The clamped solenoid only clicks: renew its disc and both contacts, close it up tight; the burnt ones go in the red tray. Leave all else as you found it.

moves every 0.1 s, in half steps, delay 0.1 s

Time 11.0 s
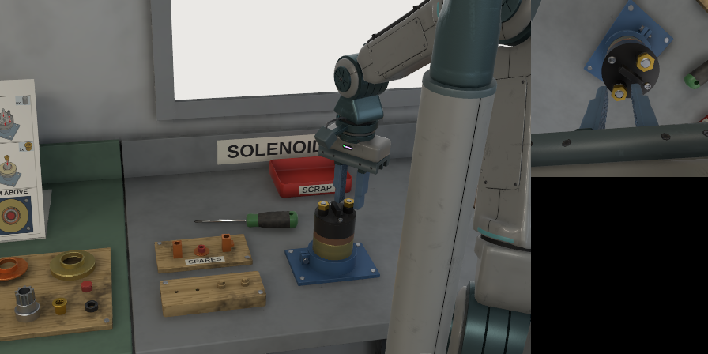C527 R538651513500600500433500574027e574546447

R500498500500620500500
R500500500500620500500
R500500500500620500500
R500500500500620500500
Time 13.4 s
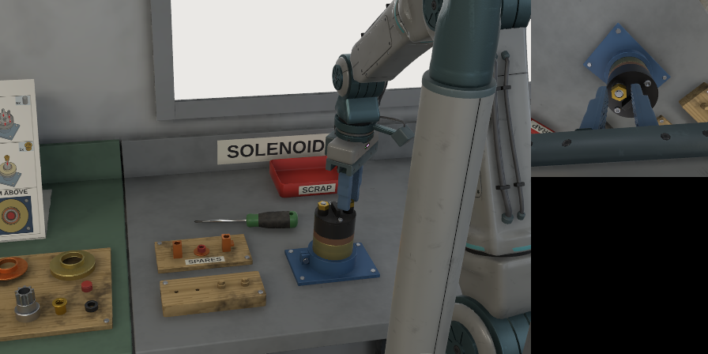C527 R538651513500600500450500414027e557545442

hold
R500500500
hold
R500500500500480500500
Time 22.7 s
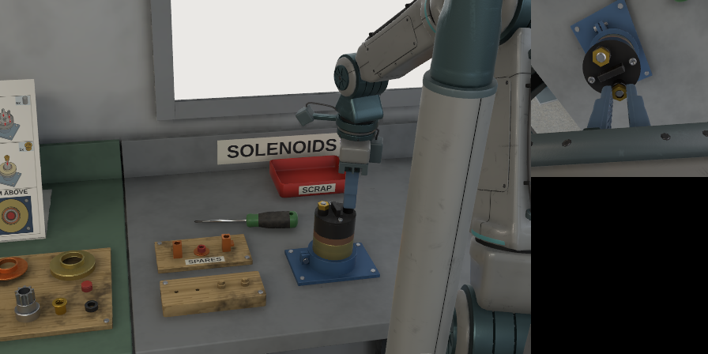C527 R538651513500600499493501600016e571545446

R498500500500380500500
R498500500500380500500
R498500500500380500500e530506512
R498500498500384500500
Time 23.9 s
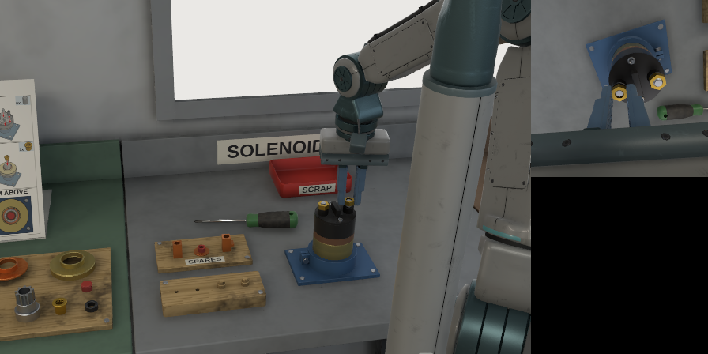C527 R538651513501600500400501499016e580548449

hold
hold
R500500500500520500500
R500500500500556500500
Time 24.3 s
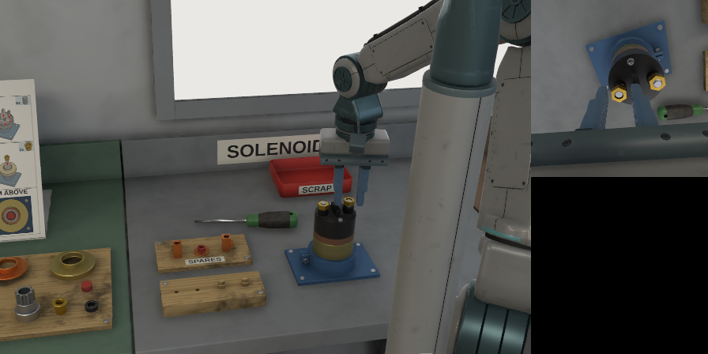C527 R538651513501600500400501504027e579547449

R500500500500590502500
R500500500500610502500
R500500500500616500500
R500500500500620500500
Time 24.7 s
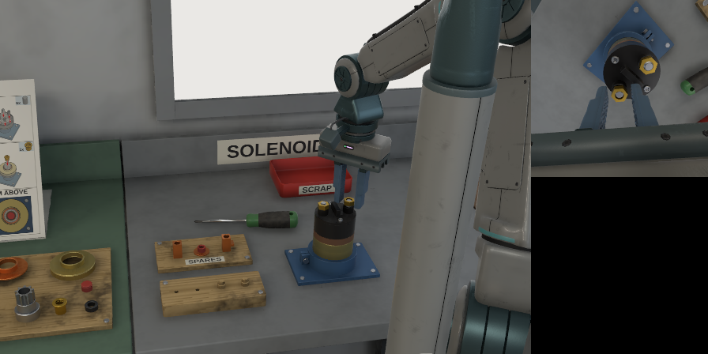C527 R538651513500600500433500574027e575546447

R500500500500620500500
R502498500500620500500
R500500500498620500500
R500500500500620500500
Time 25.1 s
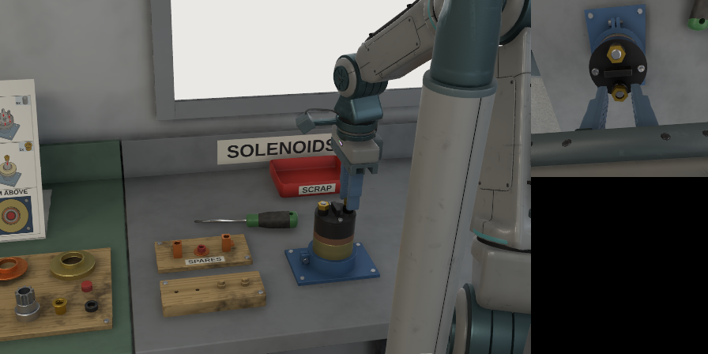C527 R538651513500600500499500600027e570545446

R500500500500620500500
R500500500500620500500
R500500500500620502500
R500500500500620500500
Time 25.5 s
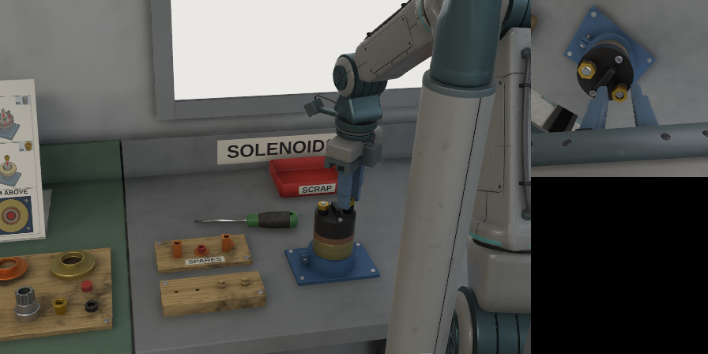C527 R538651513500600500573500568027e567545444

R500500500500620500500
R500500500500620500500
R500500500500620500500
R500500500500620500500
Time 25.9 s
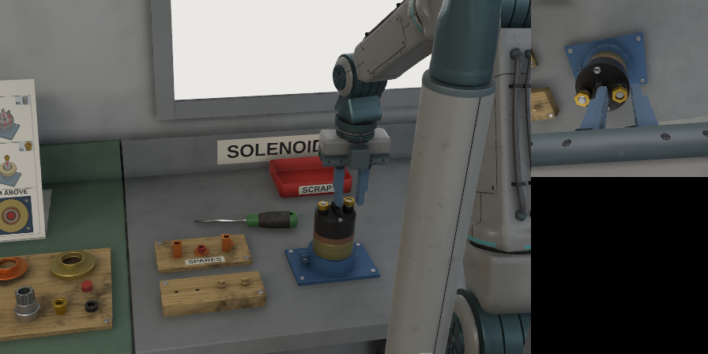C527 R538651513500600500600500492027e563545443

R500500500500620502500
R500500500500620502500
R500500500500620500500
R500500500500620500500
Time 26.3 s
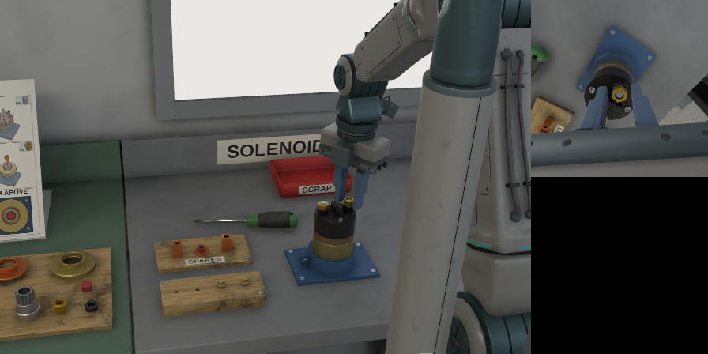C527 R538651513500600500561500421027e560544443

R500500500500620500500
R500498500500620500500
R500500500500616500500
R500500500500606500500
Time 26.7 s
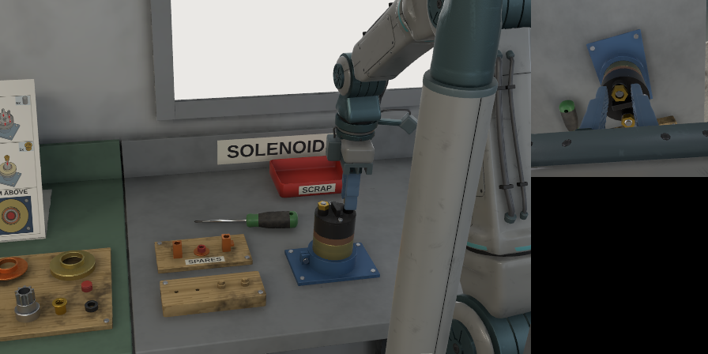C527 R538651513500600500484500401027e557545442

R500500498500580500500
R500500500500542500500
hold
hold
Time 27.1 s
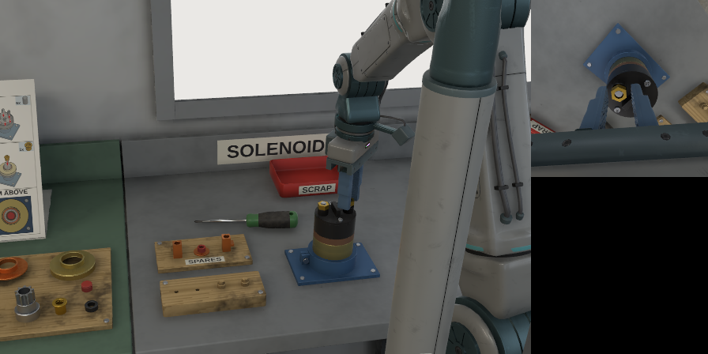C527 R538651513500600500449500414027e556545441

R500500500500498500473
hold
hold
hold
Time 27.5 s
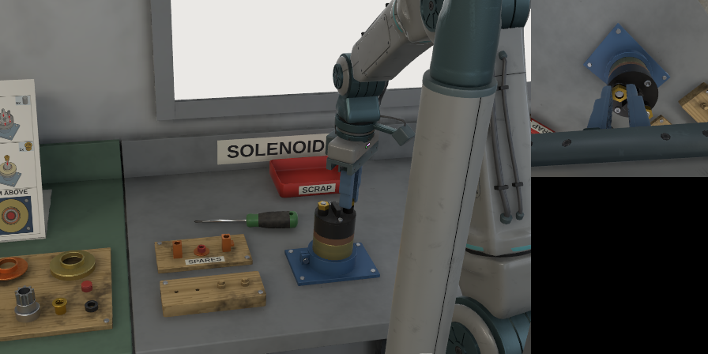C527 R538651513500600500450500413016e556545441

R500500500500480500500
R500500500500444500500
R500500500500412500500
R500500500500392500500
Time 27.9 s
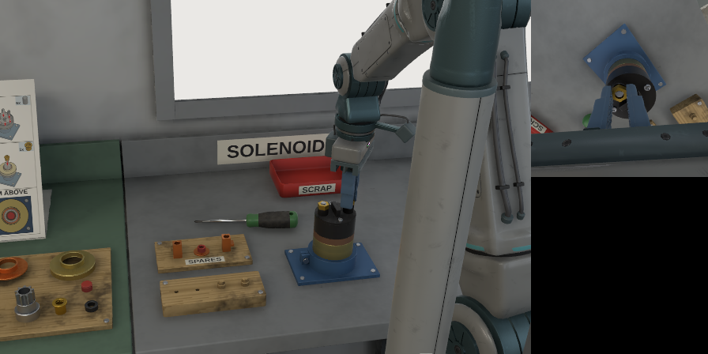C527 R538651513500600500481500402016e557545442

R500500500500384500500
R500500500500380500500
R500500500500380500500
R500500502500380500500
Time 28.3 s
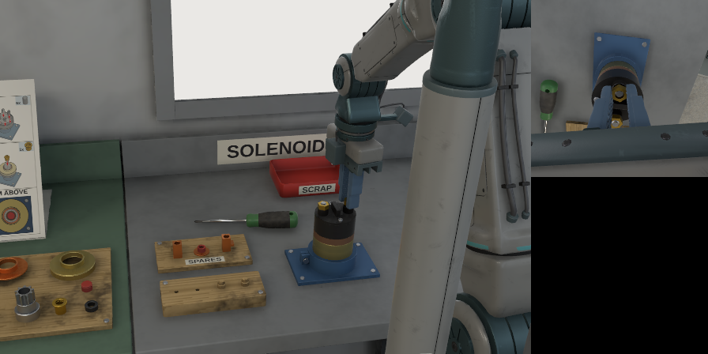C527 R538651513500600500566499425016e560544442

R500500502500380500500e523500505
R500500502500380500500
R500500502500380500500
R500500502500378500500
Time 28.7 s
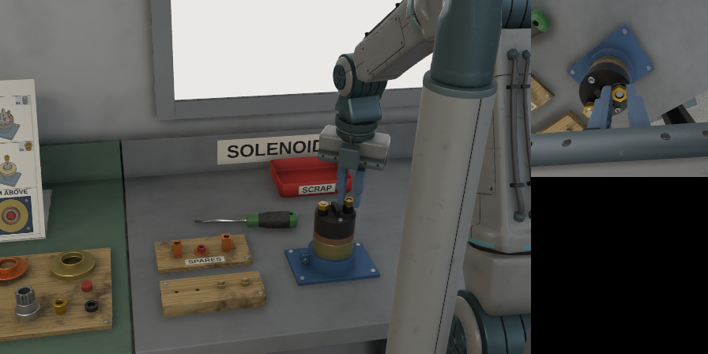C527 R538651513500600500600500498016e564545444

R500500502500378500500
R498500502500380500500
R498500502500380500500
R498500502500380500500
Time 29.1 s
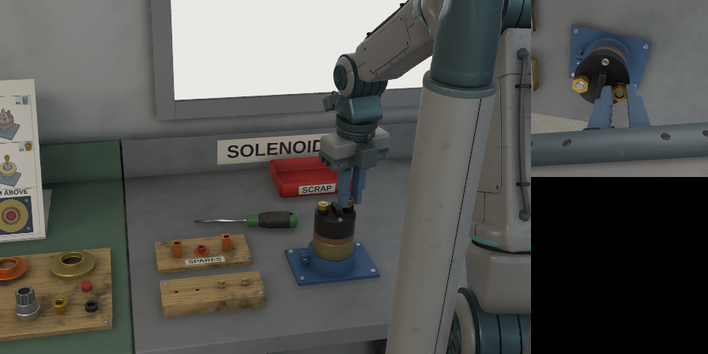C527 R538651513500600499569500573016e567545445

R498500502500380500500
R498500502500380500500
R498500500500380500500
R498500500500380500500
